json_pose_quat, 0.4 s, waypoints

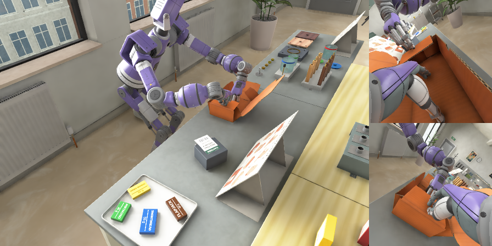R 568 -123 98, 4 18 -98, 9 98 19, 0, tips 18 55 119, 24 76 126, 6 60 122, -10 42 60. L 577 47 16, 1 -3 -100, -2 100 -3, 96, tips 15 12 123, 23 -106 124, 7 -106 126, -10 -40 66. Base. Camera 969 -1257 925, -39 68 -62, 88 48 -3
{"right": {"position": [0.568, -0.123, 0.098], "rotation": [0.018, 0.046, 0.994, 0.093], "gripper": 0.000, "thumb": [0.018, 0.055, 0.119], "index": [0.024, 0.076, 0.126], "middle": [0.006, 0.060, 0.122], "ring": [-0.010, 0.042, 0.060]}, "left": {"position": [0.577, 0.047, 0.016], "rotation": [0.006, -0.008, 1.000, -0.013], "gripper": 0.096, "thumb": [0.015, 0.012, 0.123], "index": [0.023, -0.106, 0.124], "middle": [0.007, -0.106, 0.126], "ring": [-0.010, -0.040, 0.066]}, "base": [0.000, 0.000, 0.000]}

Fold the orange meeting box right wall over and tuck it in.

{"right": {"position": [0.569, -0.125, 0.103], "rotation": [0.007, 0.053, 0.998, 0.040], "gripper": 0.046, "thumb": [0.015, 0.014, 0.124], "index": [0.024, 0.073, 0.126], "middle": [0.006, 0.074, 0.125], "ring": [-0.010, 0.040, 0.066]}, "left": {"position": [0.577, 0.047, 0.007], "rotation": [0.000, -0.011, 1.000, 0.001], "thumb": [0.015, 0.011, 0.124], "middle": [0.005, -0.108, 0.126]}}
